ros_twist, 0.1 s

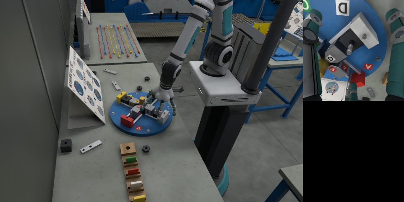R 373 120 110, 12 -11 -99, 71 71 1, 158, tips 0 -90 147, 86 -28 146, 52 72 147, -52 72 147, -86 -28 146. Base. Camera 602 956 835, -17 -76 -62, -98 16 8

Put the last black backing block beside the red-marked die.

twist: {linear: {x: 0.013, y: 0.005, z: 0.099}, angular: {x: 0.00, y: 0.00, z: 0.00}}
gripper: {position: 0.153}
thumb: {thumb_x: 0.000, thumb_y: 0.046, thumb_z: -0.012}
index: {index_x: -0.032, index_y: 0.011, index_z: -0.010}
middle: {middle_x: -0.026, middle_y: -0.024, middle_z: -0.005}
ring: {ring_x: 0.024, ring_y: -0.036, ring_z: -0.007}
little: {little_x: 0.042, little_y: 0.011, little_z: -0.009}
cmd_vel: {linear: {x: 0.000, y: 0.000}, angular: {z: 0.00}}
